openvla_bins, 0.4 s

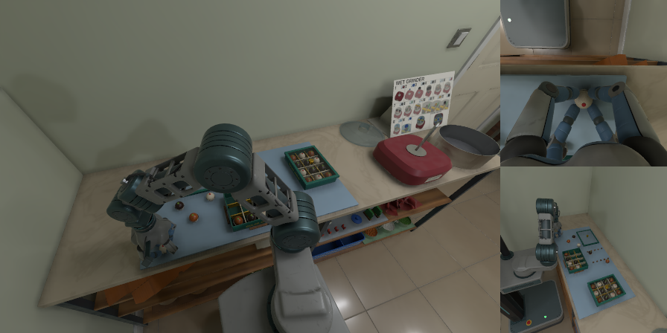R -289 266 662, -1 69 73, -89 -34 31, 28, tips 0 -24 157, 24 0 157, 0 24 158, -23 0 157. Base. Camera 705, 0 -69 -73

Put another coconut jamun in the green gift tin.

130 117 119 128 128 128 21 128 128 128 128 128 128 128 128 128 128 128 128 128 128 128
